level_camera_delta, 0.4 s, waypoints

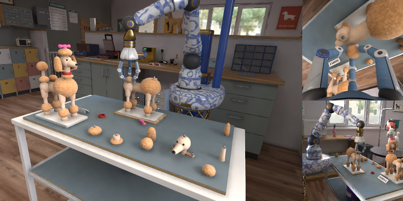R -103 177 897, 1 100 -1, 3 -1 -100, 33, tips 0 -25 146, 20 12 146, -21 12 146. Base. Camera 385, 2 31 95, 100 -5 0

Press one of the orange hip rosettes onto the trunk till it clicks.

R500503499500500500485t500507497i492495496m509496496 B500500500
